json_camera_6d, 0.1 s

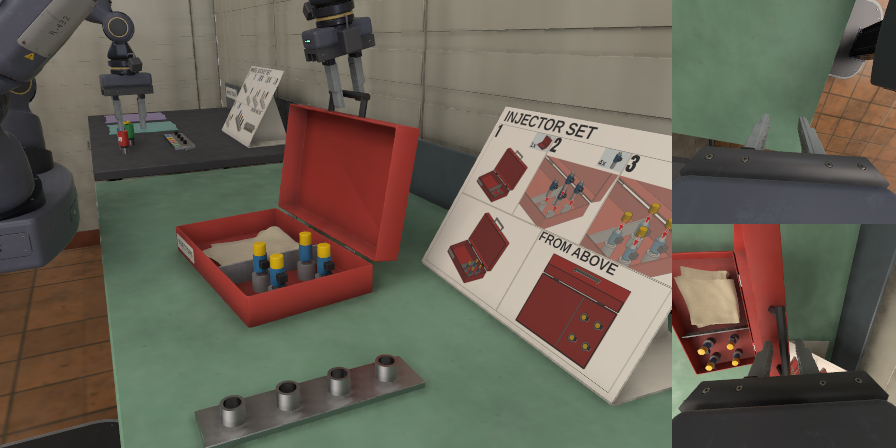R 23 -219 935, 19 89 42, 83 -38 41, 32. L -497 -242 1323, 1 95 32, -85 18 -49, 41. Base. Camera 382, -1 -94 -33
{"right": {"position": [0.023, -0.219, 0.935], "rotation": [-0.520, -0.275, 0.809, 0.833, -0.375, 0.408], "gripper": 0.032}, "left": {"position": [-0.497, -0.242, 1.323], "rotation": [0.525, 0.269, -0.807, -0.851, 0.183, -0.493], "gripper": 0.041}, "base": [0.000, 0.000, 0.000]}

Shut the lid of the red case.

{"right": {"position": [0.022, -0.219, 0.935], "rotation": [-0.521, -0.275, 0.808, 0.832, -0.377, 0.408], "gripper": 0.009}, "left": {"position": [-0.497, -0.242, 1.323], "rotation": [0.525, 0.269, -0.807, -0.851, 0.182, -0.493], "gripper": 0.041}, "base": [0.000, 0.000, 0.000]}
